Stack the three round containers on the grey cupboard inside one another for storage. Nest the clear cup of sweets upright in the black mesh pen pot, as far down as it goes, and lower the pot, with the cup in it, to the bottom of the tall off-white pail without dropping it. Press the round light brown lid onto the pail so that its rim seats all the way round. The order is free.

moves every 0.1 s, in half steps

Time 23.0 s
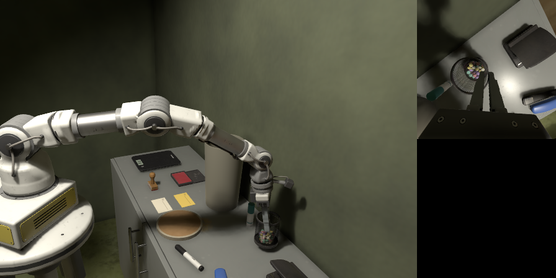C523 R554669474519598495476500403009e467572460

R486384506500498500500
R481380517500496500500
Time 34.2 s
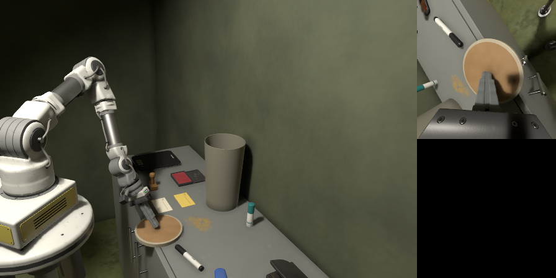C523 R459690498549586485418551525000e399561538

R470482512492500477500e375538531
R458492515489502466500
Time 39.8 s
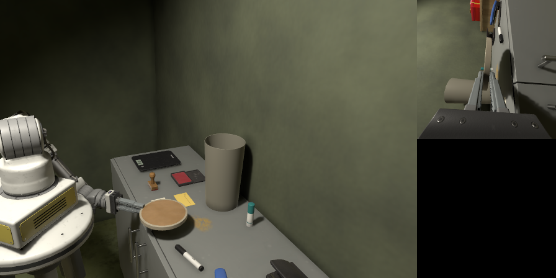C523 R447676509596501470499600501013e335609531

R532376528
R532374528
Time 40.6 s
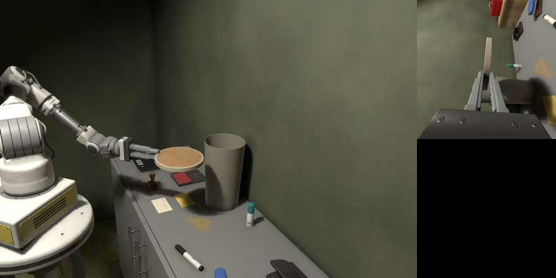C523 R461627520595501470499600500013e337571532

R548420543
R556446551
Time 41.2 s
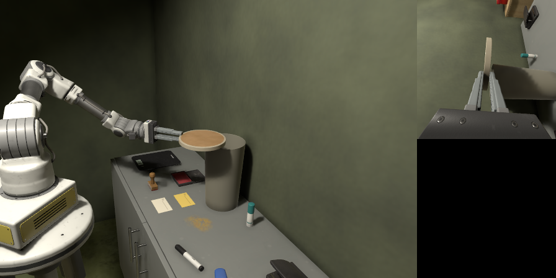C523 R482619539595500469500600500013e354566538

R580518570
R577516567
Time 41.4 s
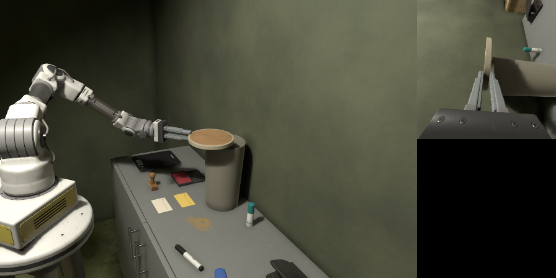C523 R490620546595500469500600500013e362569541

R567516558
R551512548
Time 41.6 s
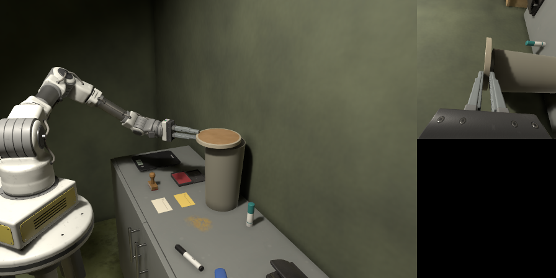C523 R496622551595500469500600500013e370572543

R534508533
R521504521
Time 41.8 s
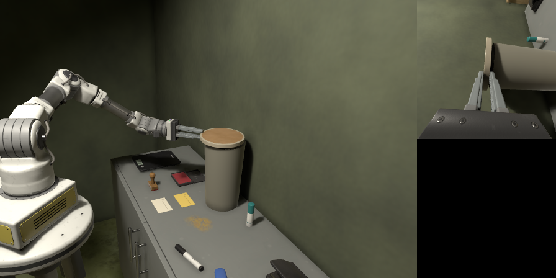C523 R499622555595500470500600500013e374574543

R510502509
hold
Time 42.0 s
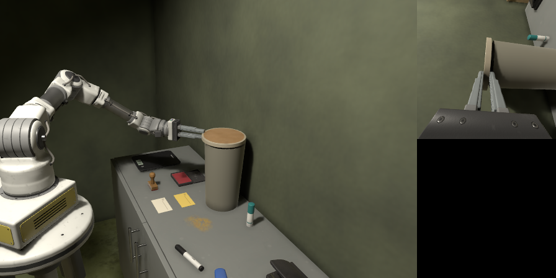C523 R500622555595500470500600501013e376575543

hold
R500502500
R502504499
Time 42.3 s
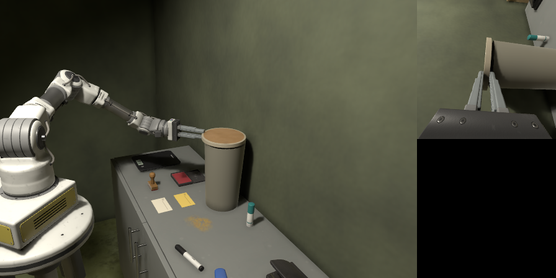C523 R500623555595500470500600501013e376575543

R507506498
R507506498
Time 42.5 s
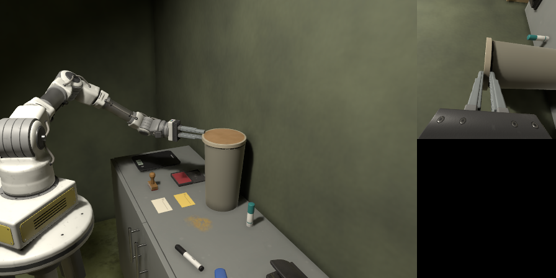C523 R501623555595500470500600501013e376575544

R504508499
R502510499
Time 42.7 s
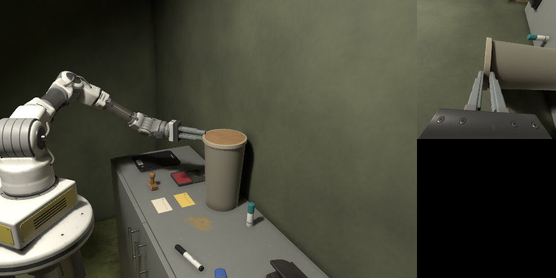C523 R501624555595500470500600501013e376576544

R502514499
R502514501
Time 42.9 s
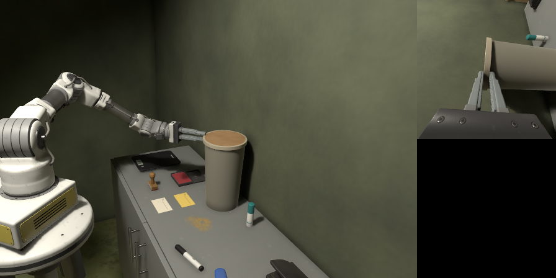C523 R501625555595500470500600500013e377577544

R500512500
R500508500
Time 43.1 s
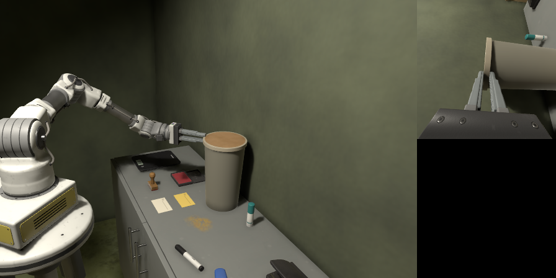C523 R501627555595500470500600501013e377578544

hold
R500502500500500500515
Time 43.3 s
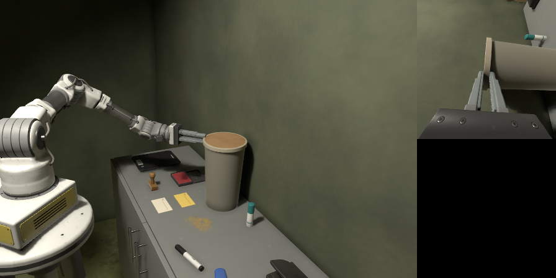C523 R501627555595500470500600501013e377578544

hold
hold
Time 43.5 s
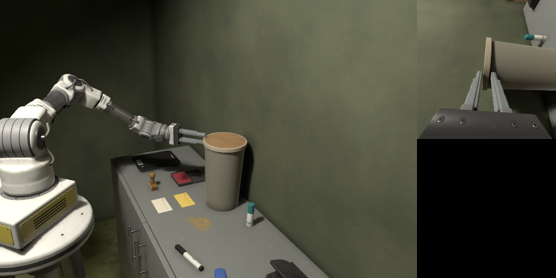C523 R501627555595500470500600500027e377578544

hold
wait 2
R495500503
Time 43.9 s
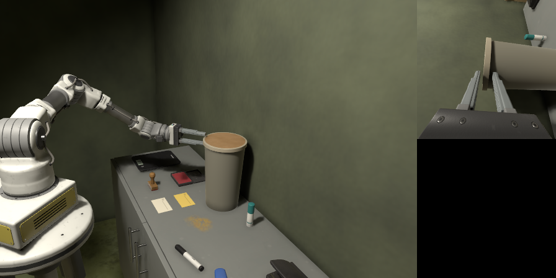C523 R501627555595500470500600501028e377578544

R488498505
R479496507499500502500
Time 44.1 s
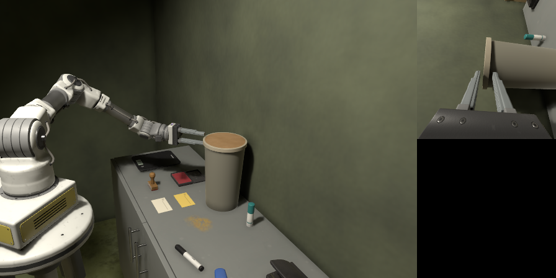C523 R500627555595500470500600501028e376578544

R478488506501500504500
R486470504506500514500
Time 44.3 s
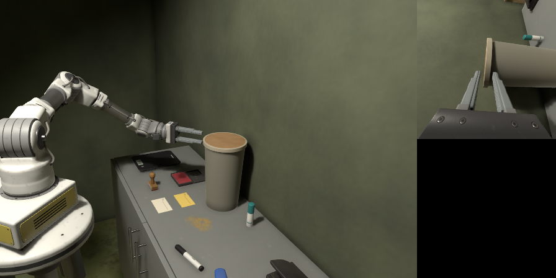C523 R497626556595502470498600501028e375576544

R499454502509500526472
R521452491513500537500
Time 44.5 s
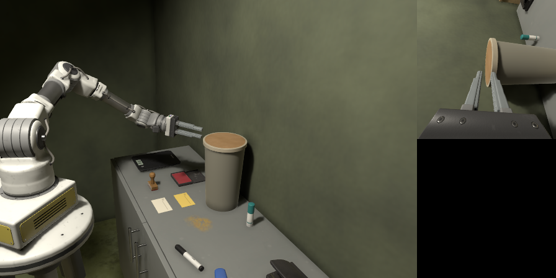C523 R498620556595513470488599505012e375567542

R540464484512500545500
R567482475516500554500
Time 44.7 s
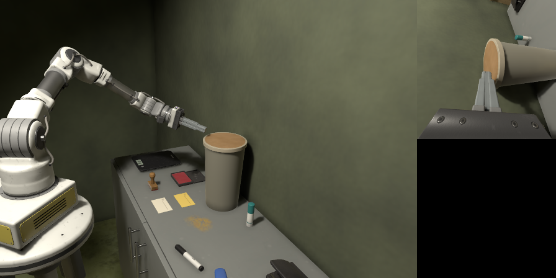C523 R503617554591530471471595509000e381554538

R582498473517500557500
R582508473517500550500
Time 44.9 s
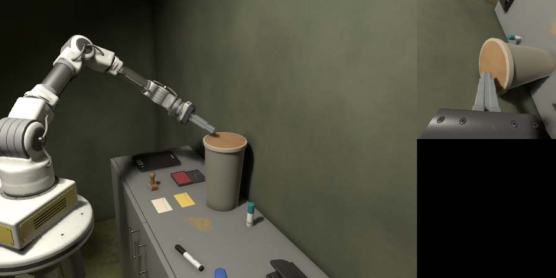C523 R512618551583549473453587515000e394543531

R569516478513498541500
R546526486509498527500
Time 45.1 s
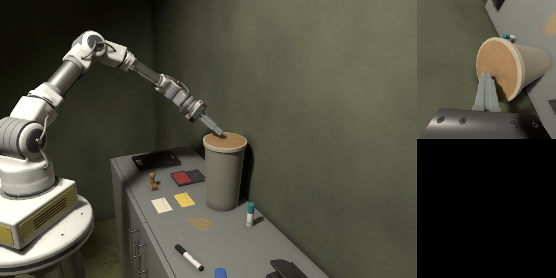C523 R518619549576561476442579518000e406539524

R525532492506498514500
R509536498
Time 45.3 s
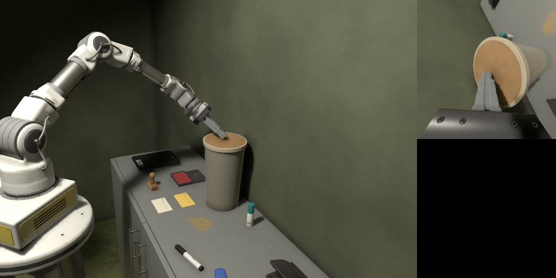C523 R520622549574564477439577519000e411539522

R502534501
R501536498
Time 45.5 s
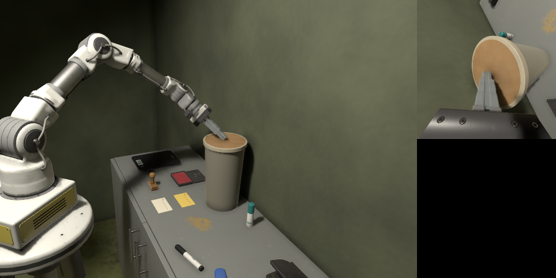C523 R520624549574563478440577519000e412540523

R501548498
R501554498
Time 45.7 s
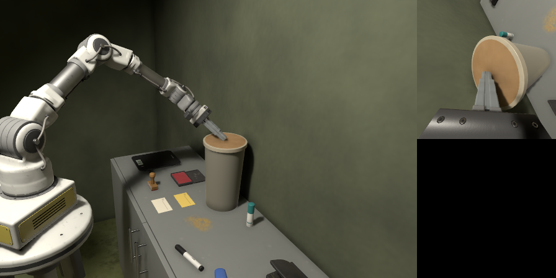C523 R520624549575562478441578519000e411541524

R501558498498500506500
R501558498
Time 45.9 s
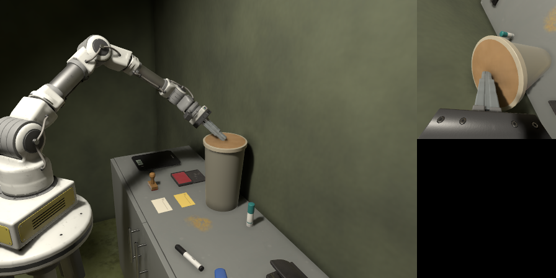C523 R520625549576562478442579519000e411542525

hold
hold
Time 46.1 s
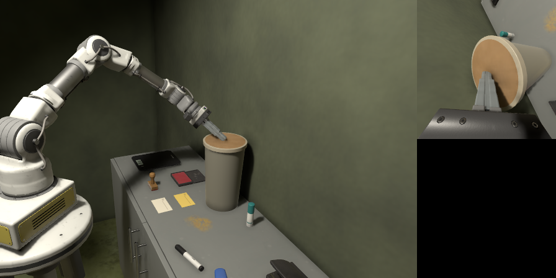C523 R520625549576561478442579519000e411542525

R501544498
R501528498
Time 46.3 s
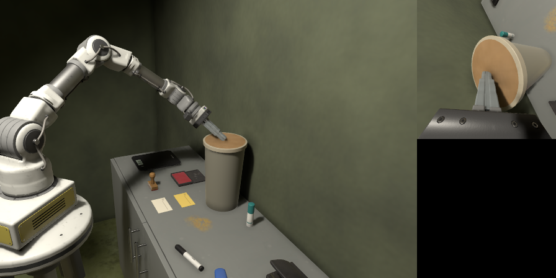C523 R520625549576561477442579519000e411542525

R498502499
R491472502500500508540
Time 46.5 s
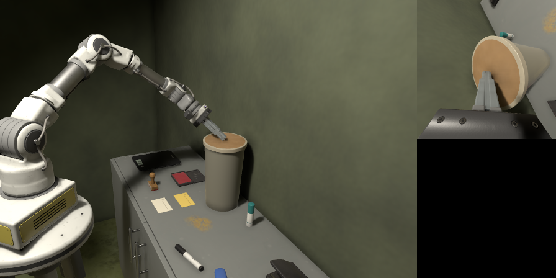C523 R520624549574563477440578519000e411541524

R478448506501500504540
R464432511499500502540
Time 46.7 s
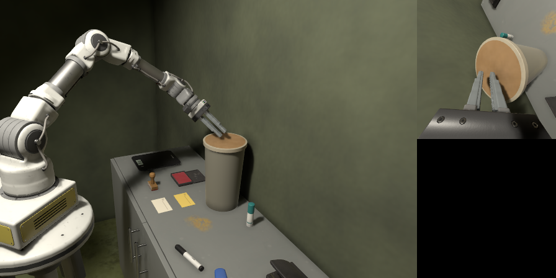C523 R518619549574564477439577519015e410537521

R457442513499500502540
R461454512500502500540
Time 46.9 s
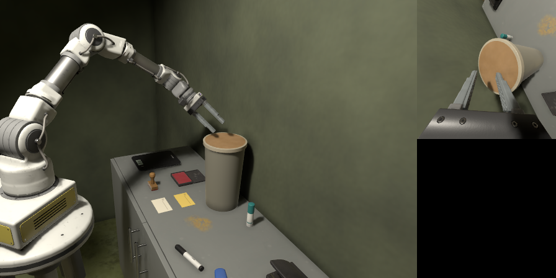C523 R514613551573564477439577518043e407533519

R471470508500502500536
R482482505
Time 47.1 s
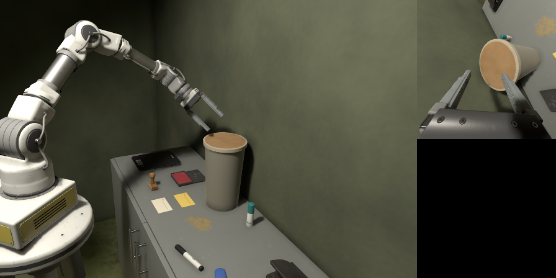C523 R510609552573564477439577519079e404530518

R491492504
hold
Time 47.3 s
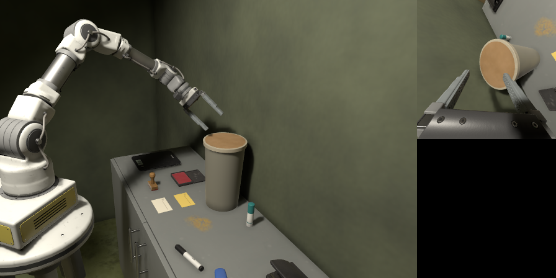C523 R510608552573564477439577519079e404530518

hold
hold
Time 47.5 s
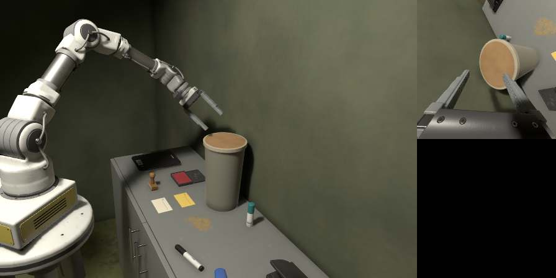C523 R509608552573564477439577519079e404530518

hold
hold
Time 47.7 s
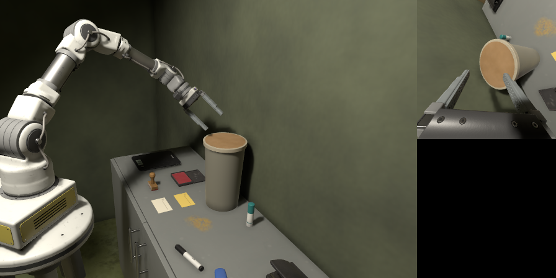C523 R509608552573564477439577519079e404530518

hold
hold
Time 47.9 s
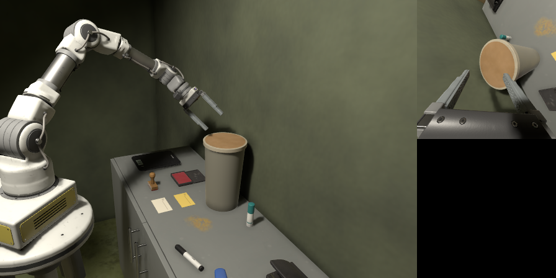C523 R509608552573564477439577519079e404530518

hold
hold
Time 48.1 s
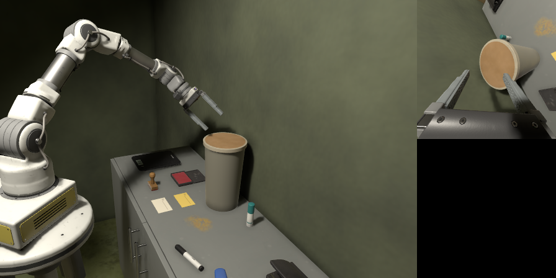C523 R509608552573564477439577519079e404530518

done
